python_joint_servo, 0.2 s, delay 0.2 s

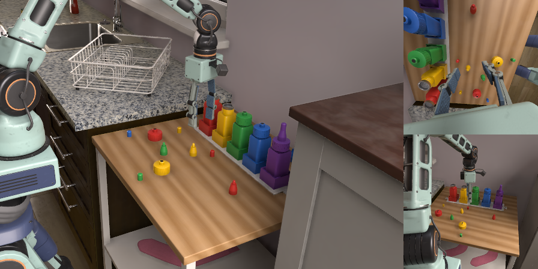R joints -21 31 -31 99 19 55 52, 529 -25 160, 1 0 -100, -94 -34 -1, 66. Torso joints 400. Base. Camera -85 -1015 700, 47 75 -46, 86 -51 5
arm.servo_j([-0.363, 0.535, -0.549, 1.726, 0.334, 0.968, 0.912])
arm.gripper.move(0.066)
torso.move(0.400)
base.move(0.000, 0.000, 0.000)

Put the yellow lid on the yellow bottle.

arm.servo_j([-0.291, 0.412, -0.395, 2.062, 0.245, 0.713, 0.341])
